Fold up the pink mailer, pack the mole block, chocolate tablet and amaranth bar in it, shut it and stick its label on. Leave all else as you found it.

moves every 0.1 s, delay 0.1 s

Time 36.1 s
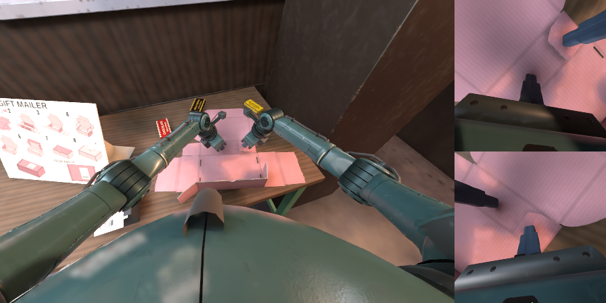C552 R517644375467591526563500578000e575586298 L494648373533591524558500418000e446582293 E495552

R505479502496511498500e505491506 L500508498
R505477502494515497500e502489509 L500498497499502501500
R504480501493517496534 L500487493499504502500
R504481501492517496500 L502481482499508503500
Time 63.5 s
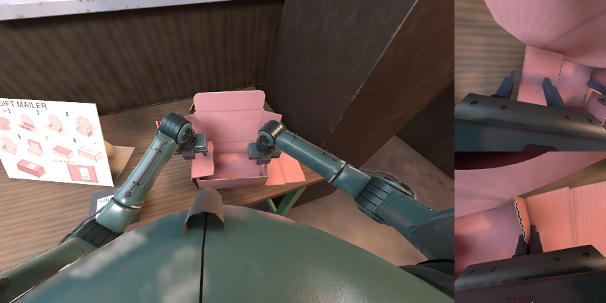C552 R532648355499598520600500505003e583591289 L472628348508593535599490505054e430603270 E495552

L508516492502498507491
L511519493502497508500
L511518499503498506488
L508517500
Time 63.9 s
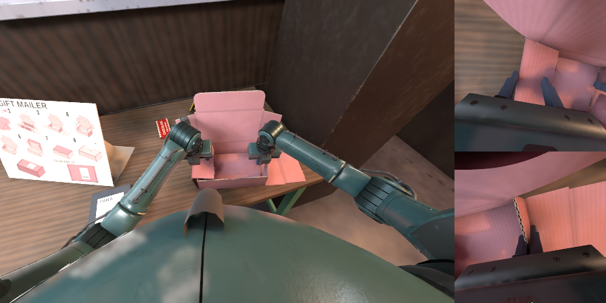C552 R532648355499598519600500505003e583591289 L474632346498592538600499508043e433604267 E495552

L504517500500500500491
L502518500
L500520500498501499477
L499523500
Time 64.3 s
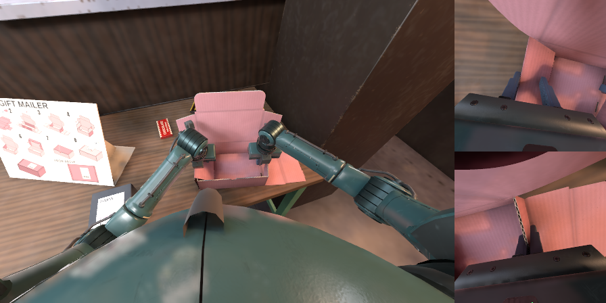C551 R532648355499598519600500505003e583591290 L475634347496591541600500508039e433605267 E495552

L496526499497500500461
L493530499497500500500
L491534499
L490534499
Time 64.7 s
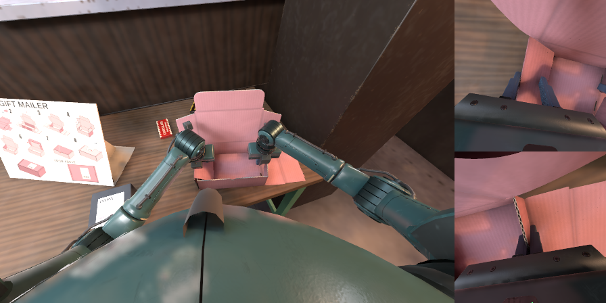C551 R531648356499598519600500505003e583591291 L474634347500590543600497507038e431605266 E495552

hold
hold
hold
hold
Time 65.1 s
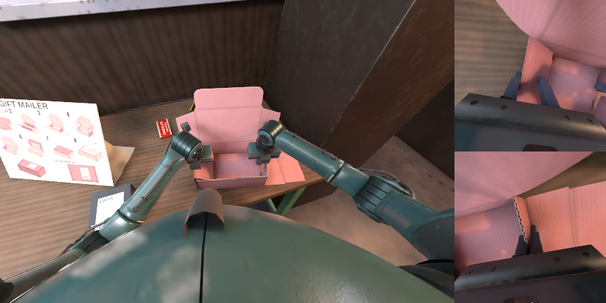C551 R531648356499598519600500505003e582591291 L474635347502590544600494507037e431606265 E495552

hold
L493524499494499506510e499499503
L496515499494499506506
L499506500
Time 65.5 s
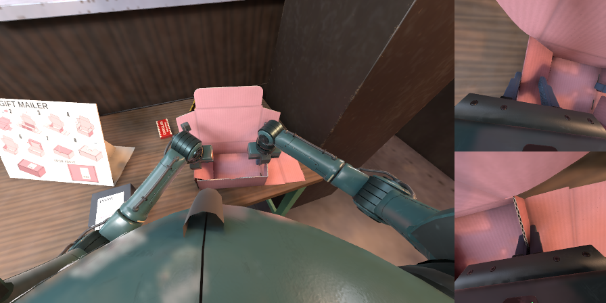C551 R531648355499598519600500505003e583591290 L474634347502591542600495508036e431605266 E495552

L502498500496500506508
L505495501
L506495502499501503500
L506495503
